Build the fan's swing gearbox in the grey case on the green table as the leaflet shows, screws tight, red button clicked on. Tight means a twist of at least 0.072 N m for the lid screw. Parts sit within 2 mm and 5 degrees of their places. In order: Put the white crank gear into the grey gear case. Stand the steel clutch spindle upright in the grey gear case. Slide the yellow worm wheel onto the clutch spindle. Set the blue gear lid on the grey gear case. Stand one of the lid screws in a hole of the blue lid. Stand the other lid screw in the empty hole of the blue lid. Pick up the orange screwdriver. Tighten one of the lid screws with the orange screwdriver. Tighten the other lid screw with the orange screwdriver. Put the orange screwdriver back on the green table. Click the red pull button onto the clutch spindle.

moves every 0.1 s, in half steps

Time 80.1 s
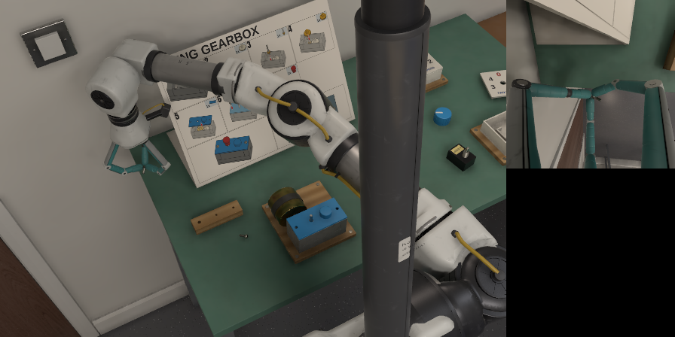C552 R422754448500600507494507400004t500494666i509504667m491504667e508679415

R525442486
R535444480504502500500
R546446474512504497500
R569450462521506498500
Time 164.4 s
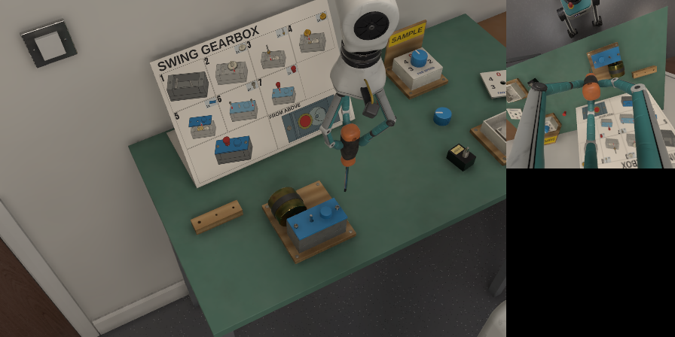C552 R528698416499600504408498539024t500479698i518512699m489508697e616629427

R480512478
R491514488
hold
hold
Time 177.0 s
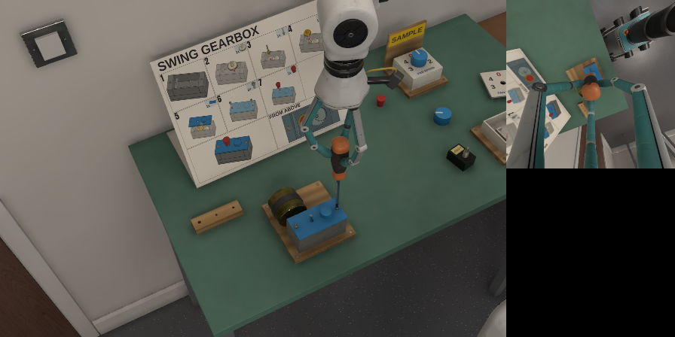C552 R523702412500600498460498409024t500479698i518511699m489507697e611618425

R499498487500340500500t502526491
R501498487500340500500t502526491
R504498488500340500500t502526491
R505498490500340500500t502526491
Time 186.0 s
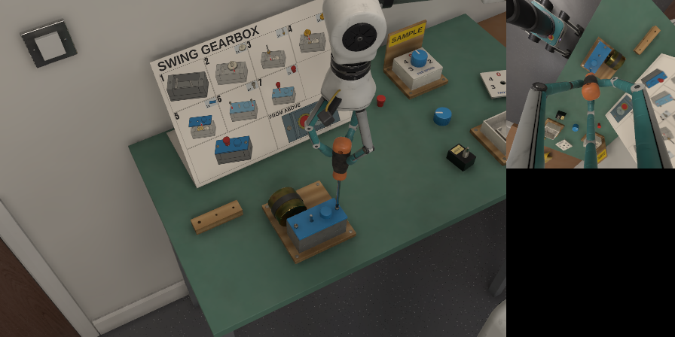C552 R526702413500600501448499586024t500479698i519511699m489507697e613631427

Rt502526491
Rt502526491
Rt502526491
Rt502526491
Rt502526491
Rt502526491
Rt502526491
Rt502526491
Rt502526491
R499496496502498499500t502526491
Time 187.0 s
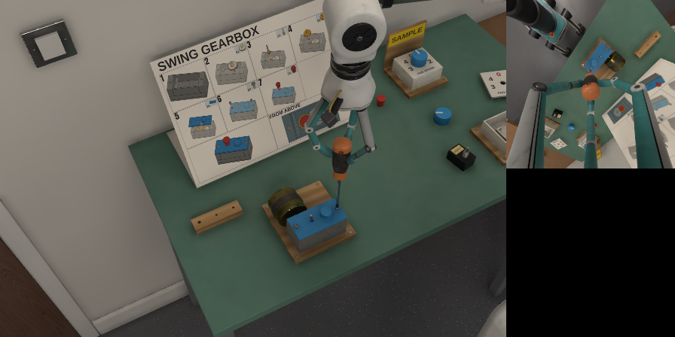C552 R526702413500600501445499584024t500479698i519511699m489507697e613631427

Rt502526491
Rt502526491
R499498498500500500500t502526491
R500500500t502526491
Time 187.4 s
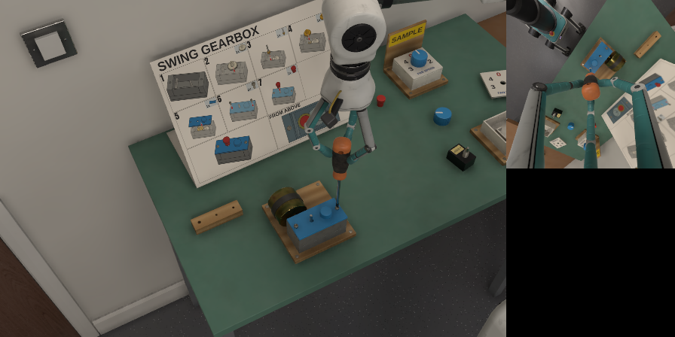C552 R526702413500600502445498583024t500479698i519511699m489507697e613631427

R501502502t502526491
R500504500t502526491
R499504498t502526491
R499506498t502526491
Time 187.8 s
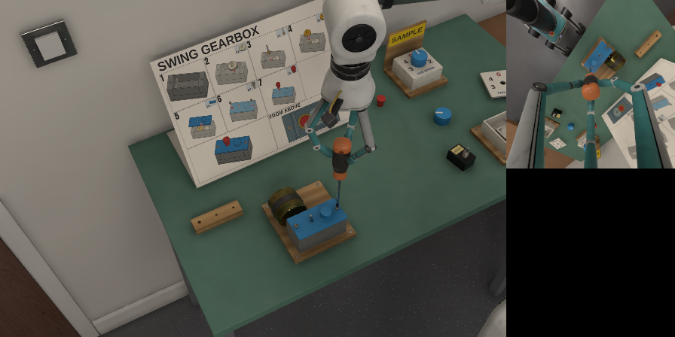C552 R526703414500600502445499583024t500479698i519511699m489507697e613631427

R499506496500504500500t502526491
R500504496500520500500t502526491
R502500495500542500500t502526491
R502500495500580500500t502526491
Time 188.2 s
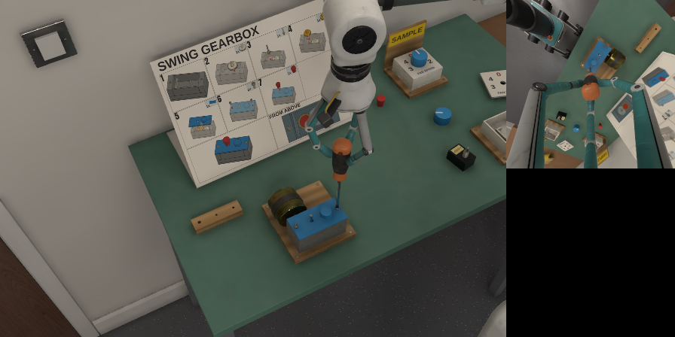C552 R526704414500600502457499590024t500479698i519511699m489507697e613632427

R503500492500616500500t502526491i467473481m519487491
R503500490500640500500t502526491e499490498
R502500489502650499500t502526491
R500500489502654499500t502527491i467472481
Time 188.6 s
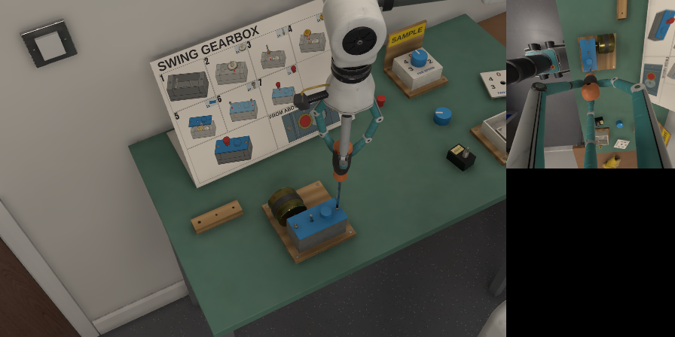C552 R527704413501600501529499596024t500479698i518511698m488507697e613630427

R498500490500656500500t502527491i466472481m520487491
R496500491500656500500t502527491
R496500491500658500500t502527491e499488498
R494500491500658500500t502527491i467472481
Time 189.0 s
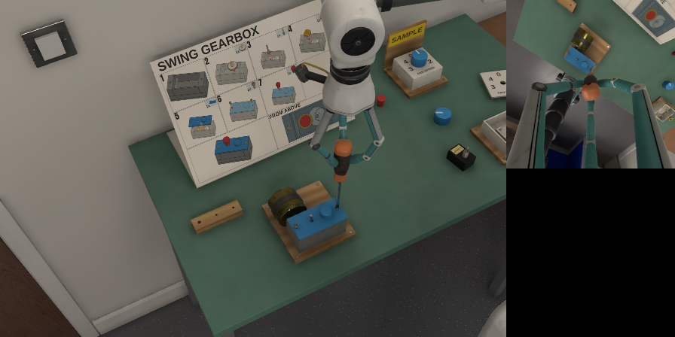C552 R526704411502600500592499540024t500479698i518511698m488507697e612629427

R493500492500656500500t502527491m519488491
R491500495500656500500t502527491
R491500495500656500500t502527491
R490500497500656500500t502526491e501484497
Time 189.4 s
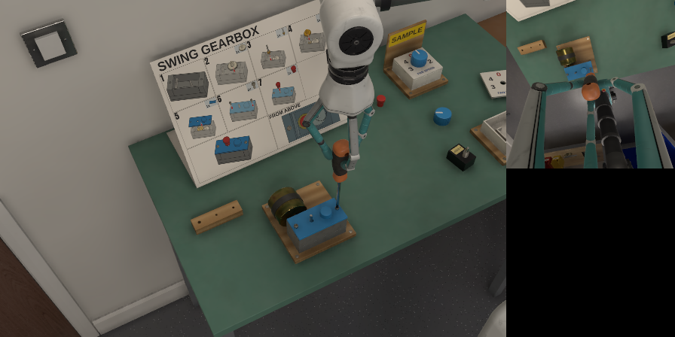C552 R525704411500600498590499456024t500479698i518511698m489507697e612627427

R491500499500656500500t502527491
R492500501499656498500t502527491
R492500501500658500500t502527490m520488491
R494500502500658500500t502527490
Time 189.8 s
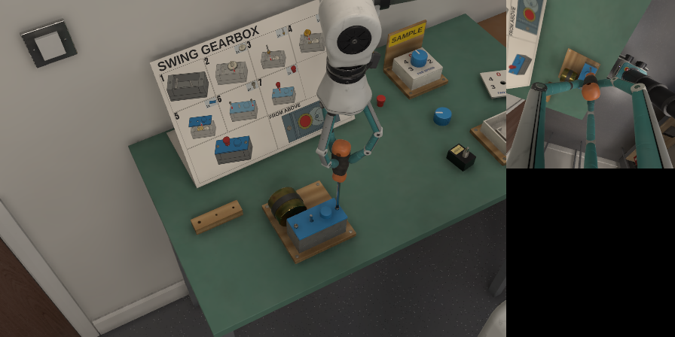C552 R524704411499600498525499403024t500479698i518511698m489507697e612624426

R495500504500656500500t502527490
R498500505500656500500t502527491m520487491e505480496
R498500505500656500500t502528491i466472481
R500500504500656500500t502528491
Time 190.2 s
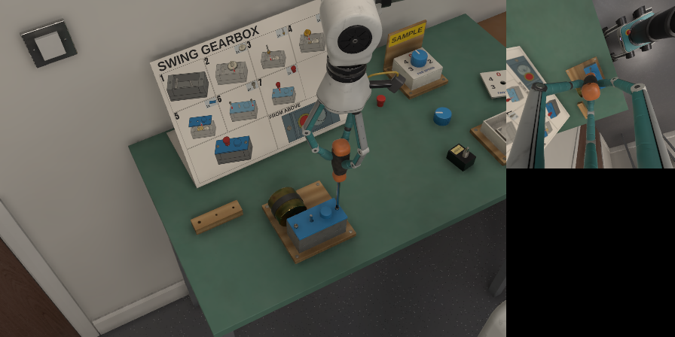C552 R523704412498600500443499418024t500479698i518511698m489507697e612621425

R501498504500648500500t502528490
R501494502500602500500t502527490i467472481m519488491
R500490500500544500500t502527491
R498488494500468500500t502527491
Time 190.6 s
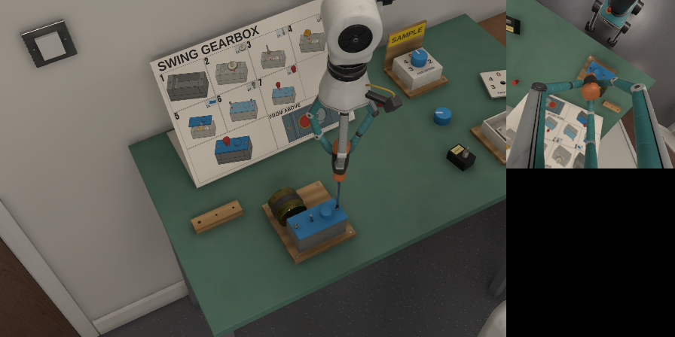C552 R524704413498600500410499456024t500479698i518511698m488507697e612618425

R496490491500406500500t502527490
R496494489500366500500t502527490e500518504
R498496490500348500500t502527490e500520504
R500496489500344500500t502528490m520488491e500520504
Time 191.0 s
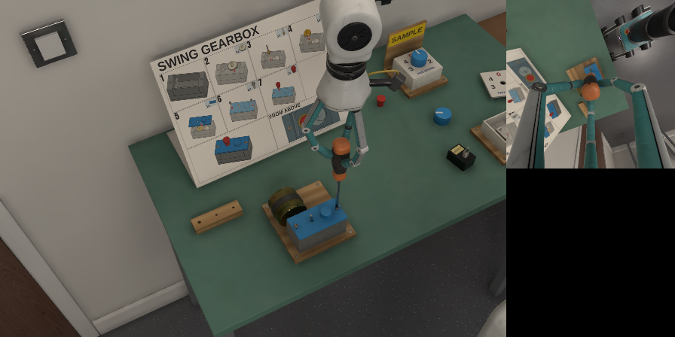C552 R523703412499600499460499409024t500479698i518511698m489507697e612620425

R502498489500342500500t502528490e502524506
R505498490500340500500t502528490e500522504
R505498490500340500500t502528490e504522505
R505498491500340500500t502527490e506518504
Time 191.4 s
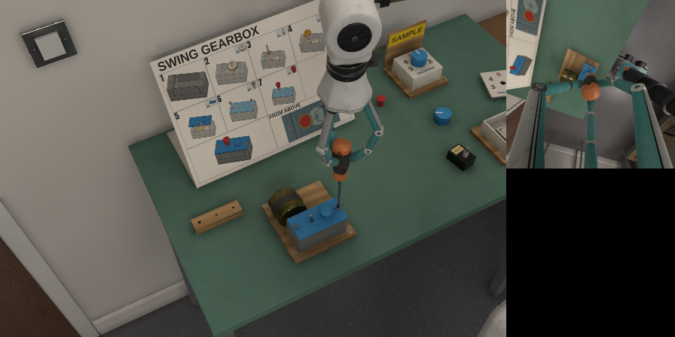C552 R524703411500600498545498411024t500479698i518511698m489507697e612624426

R506496493500340500500t502527490m519488491
R507498495500340500500t502527490
R507498497500340500500t502528490
R506498500500340500500t502528490m520488491
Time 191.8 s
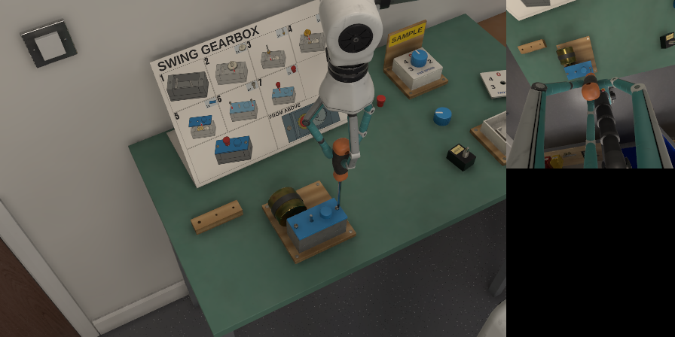C552 R525703411501600499597498478024t500479698i518511698m489507697e612626427

R507498502500340500500t502528490
R505498502500340500500t502528490e510510503
R505498502500340500500t502528490m519488491
R504496505500338500500t502527490
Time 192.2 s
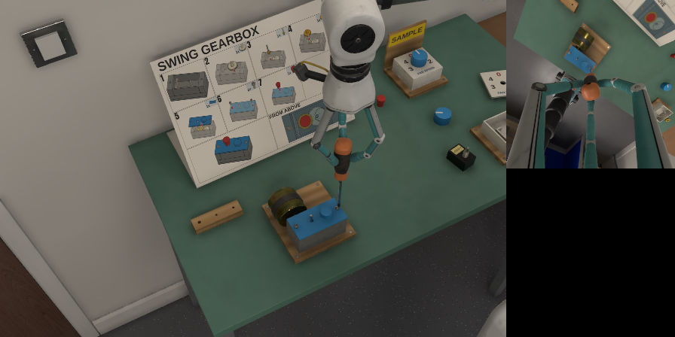C552 R527703412502600500579499561024t500479698i518511698m489507697e612628427

R502496506500338500500t502527490
R498496507500340500500t502527490
R496498506500340500500t502528490
R493498505500340500500t502528490m520488491e503510501
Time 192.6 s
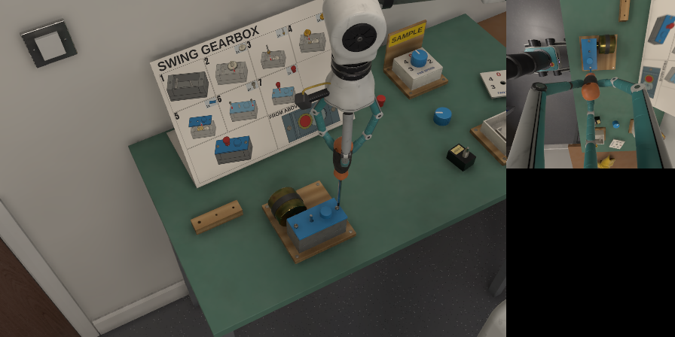C552 R527703413501600501502499600024t500479698i518511698m489507697e613631427

R493498503500348500500t502528490e507506502
R496498500500388500500t502528490
Rt502528490m519488491
Rt502527490
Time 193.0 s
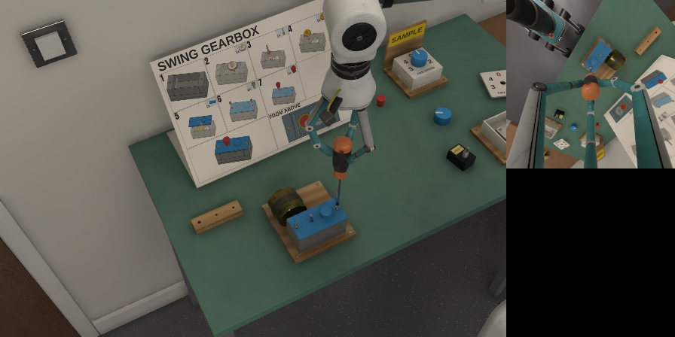C552 R526703414500600502447499585024t500479698i518511698m489507697e613631427

Rt502527490
Rt502527490
R499498496500498500500t502528490i467471481
Rt502528490
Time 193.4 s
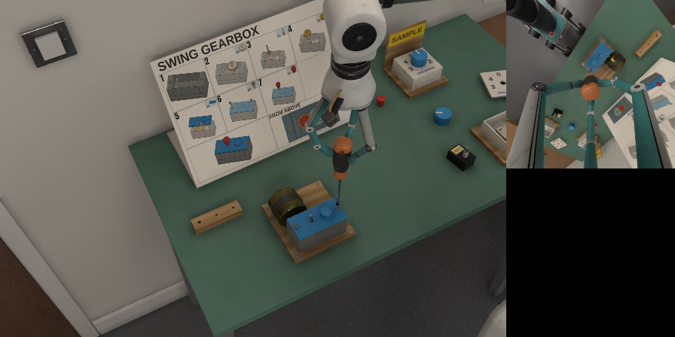C552 R526703414500600501445499584024t500479698i518511698m489507697e613631427

Rt502528490
Rt502528490
Rt502528490i467472481
Rt502528490
Rt502528490
Rt502528490
Rt502527490
Rt502527490
Rt502528490
Rt502528490
Rt502528490
Rt502528490
Rt502528490
R498498494t502528490
R498500494t502528490
R498502494t502528490
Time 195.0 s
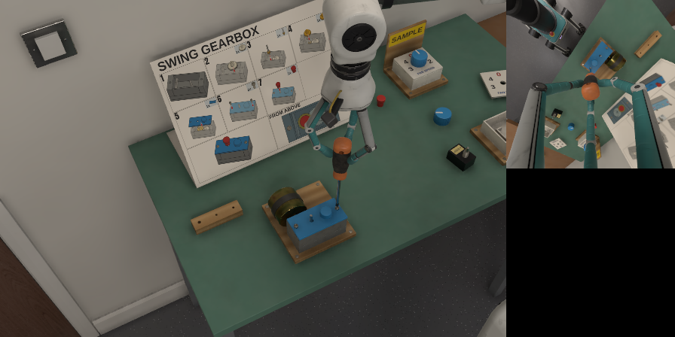C552 R526703413500600501445499583024t500479698i518511698m489507697e613631427

R500506496t502528490
R500506496500504500500t502528490
R501504497500520500500t502528490
R500500496500542500500t502528490
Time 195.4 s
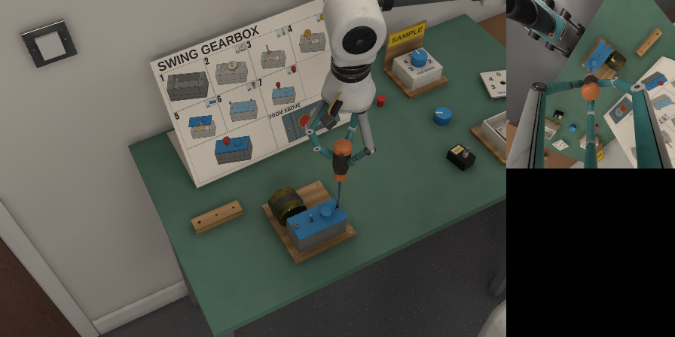C552 R526704413500600501449499586024t500479698i518511698m489507697e613632428

R500500496502580499500t502528490
R502500493502616499500t502528490
R501500491502640499500t502528490m519488492
R499500492500650500500t502528490e502492499
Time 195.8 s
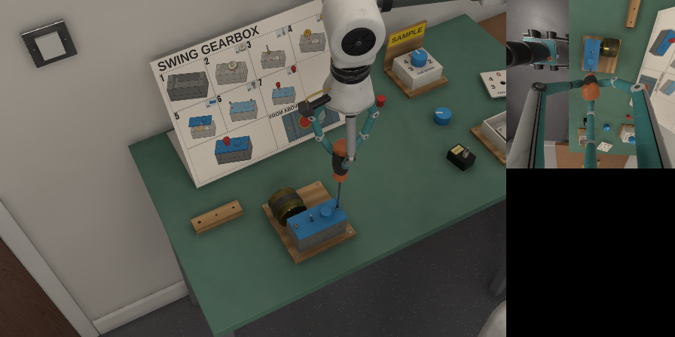C552 R526704413501600501509498600024t500479698i518511698m489507697e613631427

R499500492500654500500t502528490e499488498
R497500493500656500500t502528490
R497500493502658499500t502528490
R495500493502658499500t502528490
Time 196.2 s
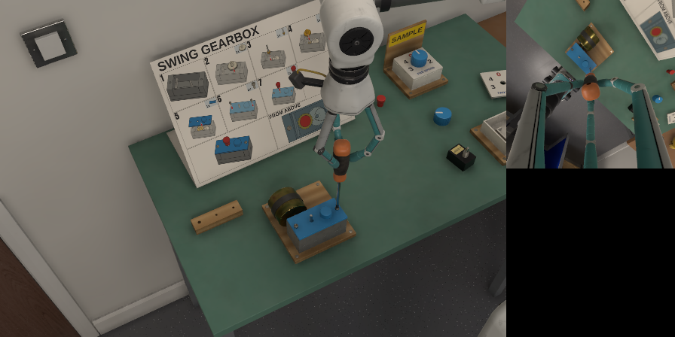C552 R526704412502600500581498558024t500479698i518511698m489507697e612630427

R493500494502656499500t502528490
R493500494500656500500t502528490i468471481
R494500496500656500500t502528491e504488499
R495498498500658500500t502528491
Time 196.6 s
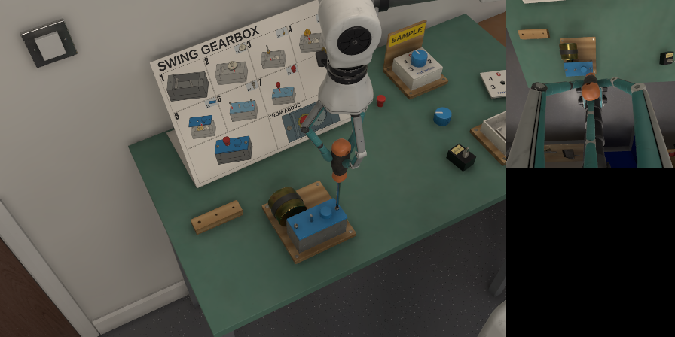C552 R525704411501600498597498476024t500479698i519510698m489507697e612628427

R494498500502658499500t502528490
R494500500502658499500t502528490i468472482m518489492
R494500500500656500500t502527490
R496498501500656500500t502527490
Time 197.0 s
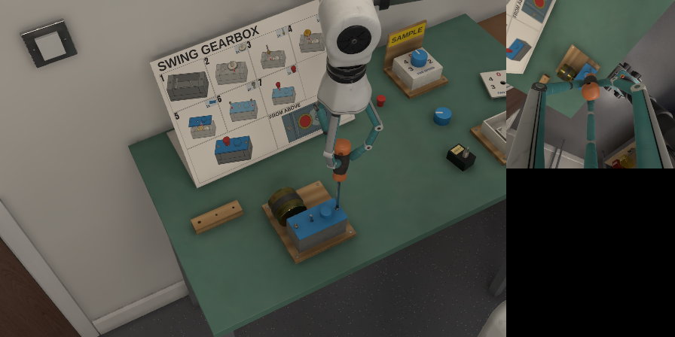C552 R524704412500600498545499411024t500478698i519510698m489507697e612626427

R496498501500656500500t502527490e503482497
R497498503500656500500t502528490i467472481m519488492
R499498503500656500500t502528490
R499500503500658500500t502528490
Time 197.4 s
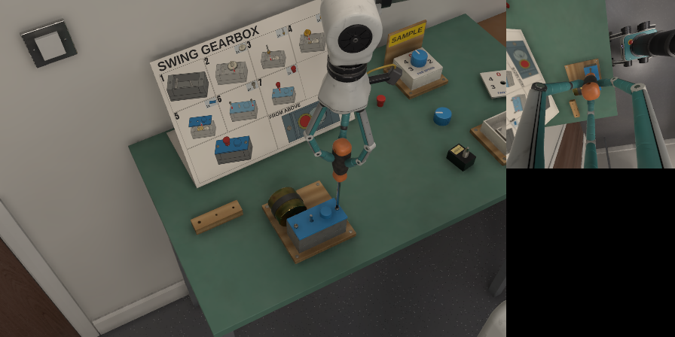C552 R524704413499600499461499408024t500479698i519510698m489507697e612623426

R501498504500658500500t502528490
R503498501500648500500t502528490e504476494
R502494499500602500500t502528490
R499488498500544500500t502528490m518488492
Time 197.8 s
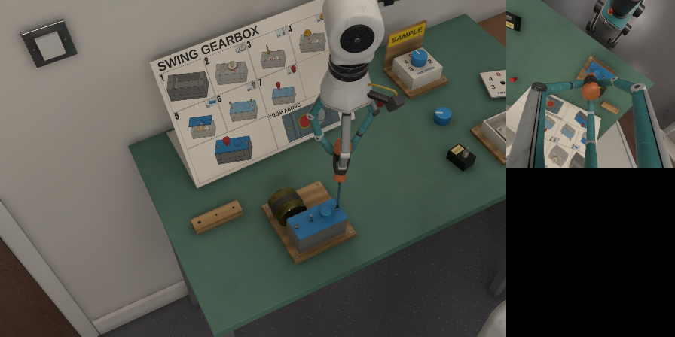C552 R524704413498600500410499456024t500478698i519510698m489507697e613619425

R499488496500468500500t502528490
R496488495500406500500t502528490
R497494493500366500500t502528490
R496496491500348500500t502528490
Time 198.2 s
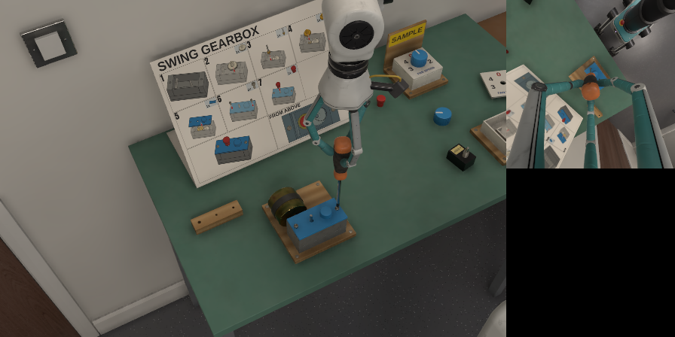C552 R524703413498600499440498420024t500478698i519510698m489507697e613621425

R496498491500344500500t502528490
R498498490502342499500t502528490i467472482e495520504
R501498491502340499500t502528490e497516503
R501496491500340500500t502528490e499514503
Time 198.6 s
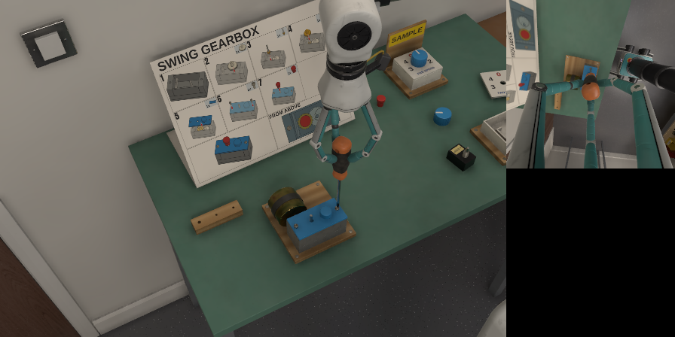C552 R524703412500600499523499403024t500478698i519510698m489507697e612624426

R503498492500340500500t502528490
R504498494500340500500t502528490
R504498494500340500500t502528490
R505496496500340500500t502528490i468472482
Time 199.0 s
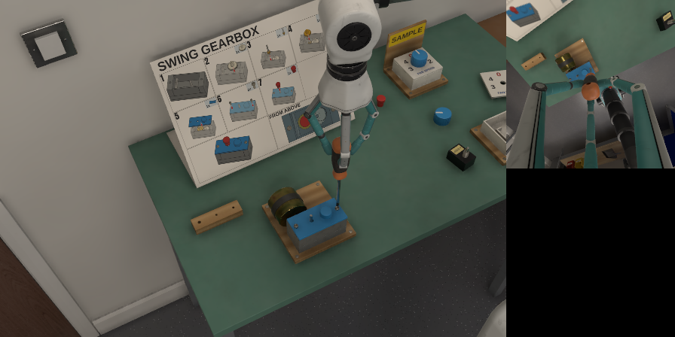C552 R525703411501600499590498456024t500478698i519510698m489507697e612627427

R505498496500340500500t502528490e508514503
R506498498500340500500t502528490
R506498500500340500500t502528490
R504498500500338500500t502528490
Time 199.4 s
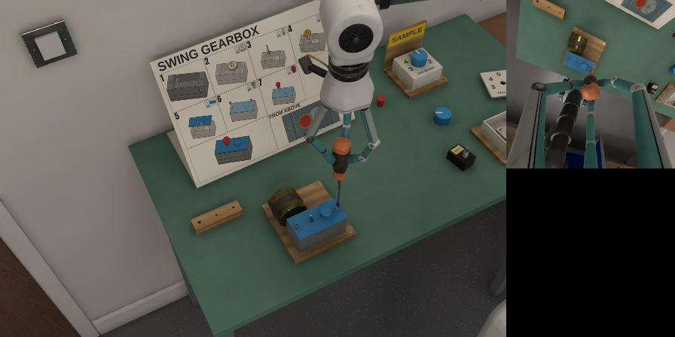C552 R526703412502600500591499542024t500478698i519510698m489507697e612629427

R503498501500338500500t502528490
R501498502500340500500t502528490e507508502
R501496502500340500500t502528490
R499496503500340500500t502528490
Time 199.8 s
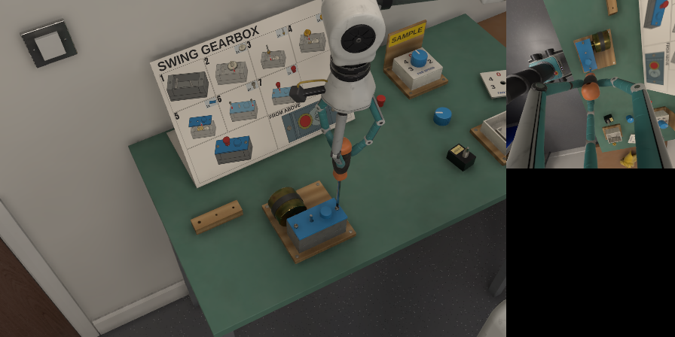C552 R526703412501600501525499597024t500478698i519510698m489507697e612630427

R497496503500340500500t502528490i467473482
R497498503500348500500t502528490
R496498501500388500500t502528490
Rt502528490
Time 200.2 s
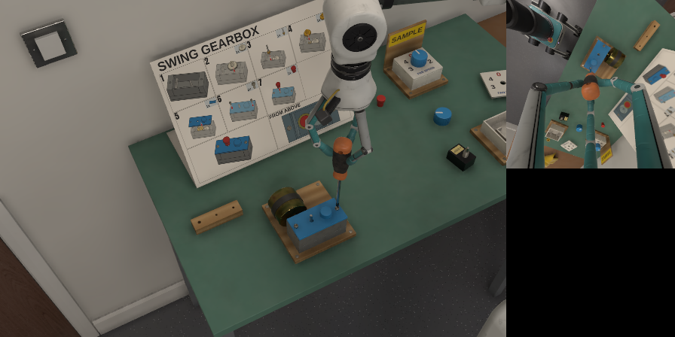C552 R526703413500600501452499588024t500479698i518510698m489507697e613632428

Rt502528490
Rt502528490
R499498496502496499500t502528490
Rt502528490
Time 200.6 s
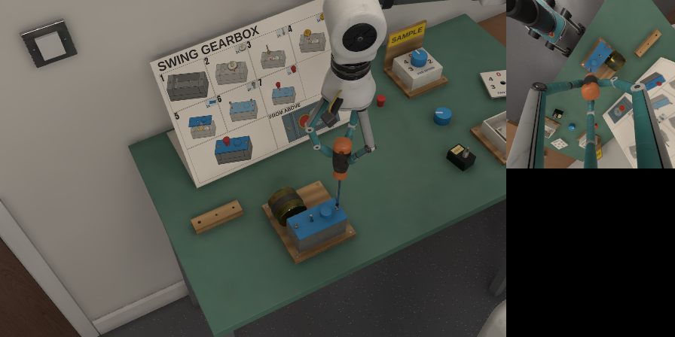C552 R526703413500600502446499584024t500479698i518510698m489507697e613633428

Rt502528490
R499498498500500500500t502528490i468473482
Rt502528490
Rt502528490
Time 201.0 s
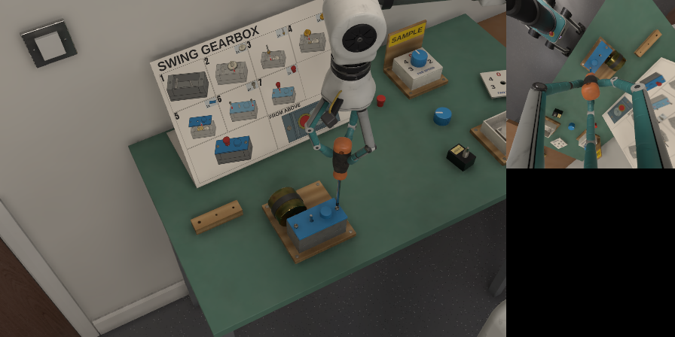C552 R526703414500600502446499584024t500479698i519510698m489507697e613633428

Rt502528490
Rt502528490
Rt502528490
Rt502528490
Rt502528490
Rt502528490
Rt502528490
Rt502528490
Rt502528490
Rt502528490
Rt502528490
Rt502528490
Rt502528490
Rt502528490
Rt502528490
Rt502528490
R500498494t502528490
R499498492t502528490
R499500492t502528490
R498504494t502528490
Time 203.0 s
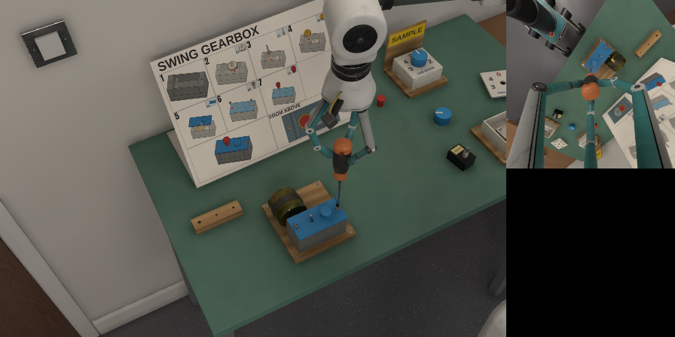C552 R526703413500600502446499584024t500479698i519510698m489507697e613633428

R499506496t502528490
R499506498500504500500t502528490
R501502497500520500500t502528490
R500500496500542500500t502528490
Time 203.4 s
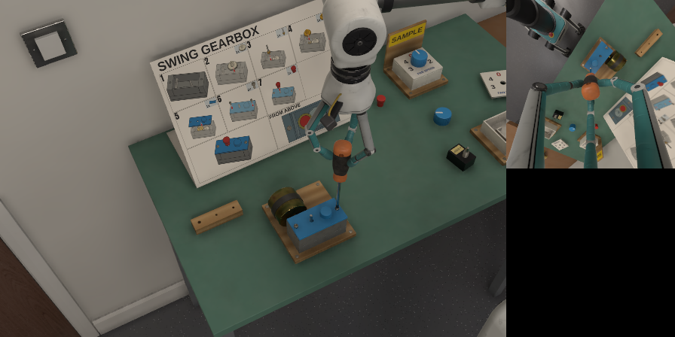C552 R526704413500600502448499585024t500479698i519510698m489507697e613633428

R502498493500578500500t502528490i467473482e502494499
R502500493500610500500t502528490
R499498492500632500500t502528490
R499498492500642500500t502528490
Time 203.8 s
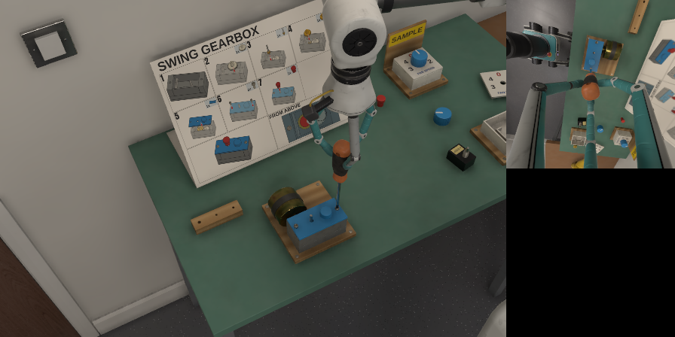C552 R526704412501600501497499600024t500479698i518510698m489507697e613632428

R498498490500646500500t502528490e499486498
R496500491500646500500t502528490
R496498491500646500500t502528490
R495498493500648500500t502528490
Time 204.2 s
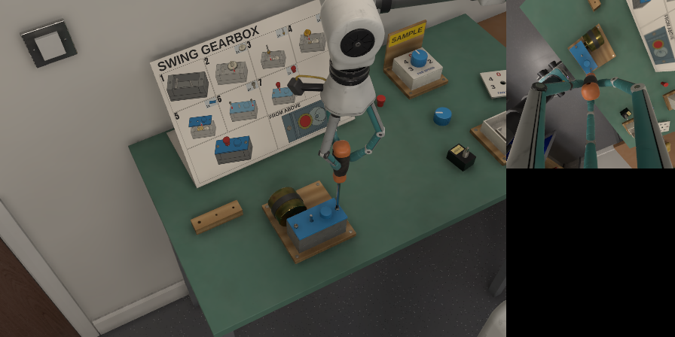C552 R526704411501600500570499572024t500479698i518510698m489507697e612630427

R496498495500648500500t502528490
R494498496500648500500t502528490
R494498496500648500500t502528490
R494498496500648500500t502528490e499490498
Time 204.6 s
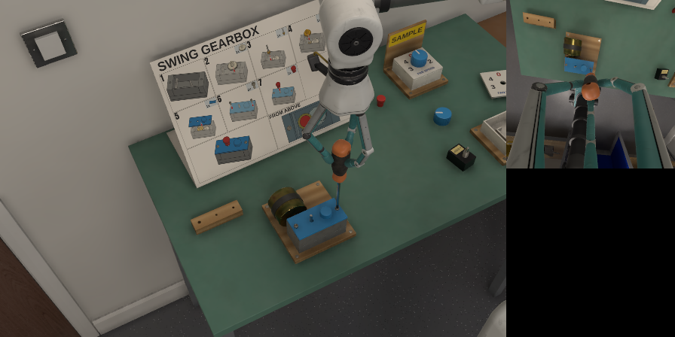C552 R525704411501600499600499498024t500479698i519510698m489507697e612629427

R492498497500648500500t502528490
R493498498500648500500t502528490m518487492
R494498500500648500500t502528490
R496498500500640500500t502528490e501486497
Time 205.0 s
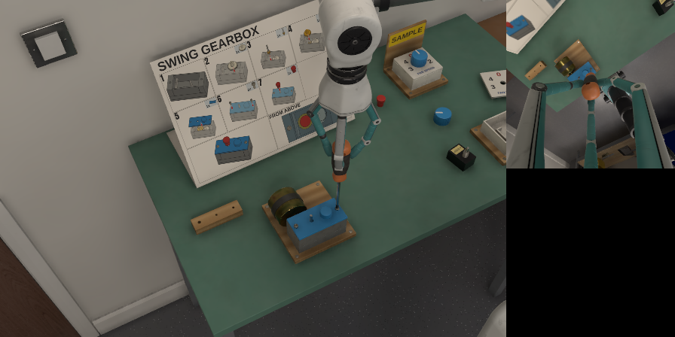C552 R524704411500600498567499426025t500479698i520509699m490508697e612628427

R497498499500602500500t502528490i465475482m516486492
R497498499500560500500t502528490i463477482m514484492
Rt502527490i461480482
Rt502527490i460481482m511482492
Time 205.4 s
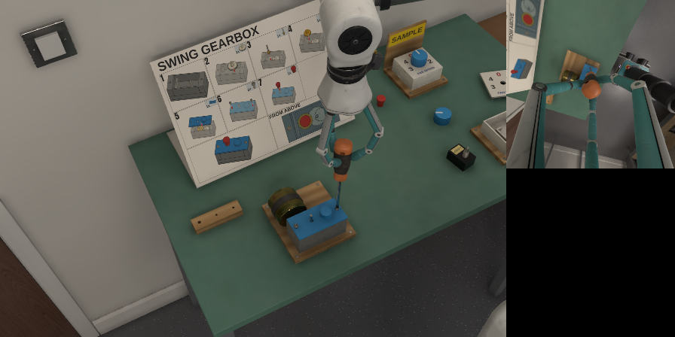C552 R524704411499600498529499404025t500479698i524506699m494509696e612626427

Rt502527490i460482482
Rt502527490i459482482m512481492
R500498496500500500500t502528490i458482481m512480491
R500498496500486500500t502528490m513479491
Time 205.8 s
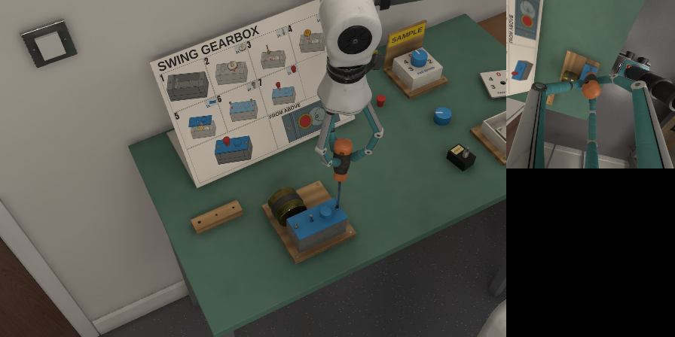C552 R524704411499600498528499404025t500479698i524507699m493509696e612626427

R500498496500472500500t502528490i458482481
R500498496500462500500t502528490i458482481m513479491
R500498496500460500500t502528490
R499498496500470500500t502528490i458479480
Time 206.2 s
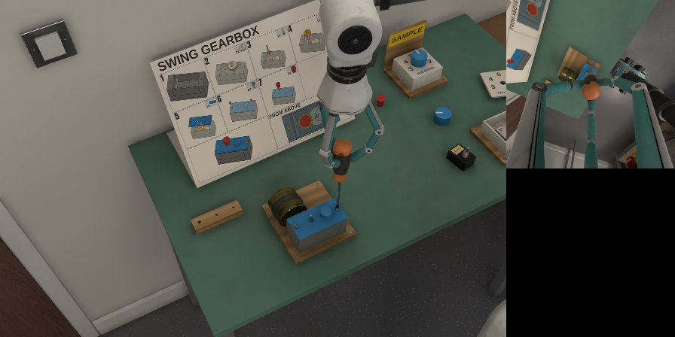C552 R524704411499600498545499411024t500479698i520510698m490507697e612627427

R499496496t502528490i458477479m518480490
R499492496t502529489
R499486496t502528489i462476480
R499462496t502528490i465477482m520482489
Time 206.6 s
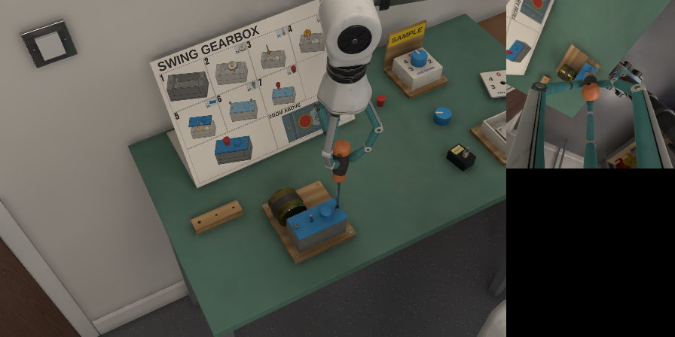C552 R524704411500600498552498414024t500479698i517512698m487506698e612627427

R499434496t502528490
R488408492502498499500i467479484m529484485
R482412488502492499500i474476487m534488485
R479436489501470497500i478474487m536489484
